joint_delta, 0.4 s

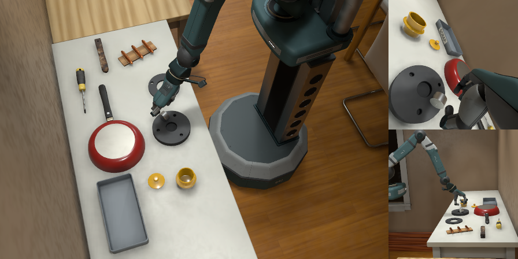R joints -12 42 118 -18 -16, 572 113 76, 7 -16 -98, 91 42 0, 19, tips 17 23 107, 17 71 108, 6 44 74. Torso joints 755. Base. Camera 793 875 1293, -21 -46 -87, -92 39 2

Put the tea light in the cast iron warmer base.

R494505497496507501t500500500i500500500m500500500 B500500500
